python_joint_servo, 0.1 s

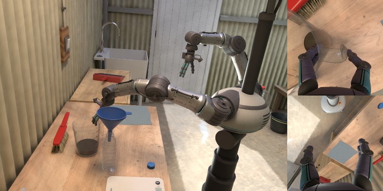R joints 151 2 62 76 -27 -91 -32, 276 10 348, 0 0 -100, 0 100 0, 83, tips 0 -50 96, 8 49 97, -8 49 97. L joints 115 33 11 48 -28 -47 83, 473 397 126, 32 11 -94, 14 -99 -7, 41, tips 0 26 96, 8 -27 97, -8 -26 97. Torso joints 329. Camera -319 999 676, 61 -69 -38, -73 -68 8
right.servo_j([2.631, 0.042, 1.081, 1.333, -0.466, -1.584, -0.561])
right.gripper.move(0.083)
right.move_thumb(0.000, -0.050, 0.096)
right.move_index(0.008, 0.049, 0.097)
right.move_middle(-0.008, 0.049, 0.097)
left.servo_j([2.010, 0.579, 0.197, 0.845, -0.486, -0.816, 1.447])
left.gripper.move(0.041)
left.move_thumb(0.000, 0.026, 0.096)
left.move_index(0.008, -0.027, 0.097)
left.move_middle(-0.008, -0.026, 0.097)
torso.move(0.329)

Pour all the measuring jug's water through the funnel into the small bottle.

right.servo_j([2.632, 0.043, 1.081, 1.335, -0.466, -1.583, -0.561])
left.servo_j([2.056, 0.574, 0.183, 0.854, -0.489, -0.847, 1.450])
left.gripper.move(0.027)
left.move_thumb(0.000, -0.004, 0.083)
left.move_index(0.008, 0.000, 0.089)
left.move_middle(-0.008, 0.000, 0.088)
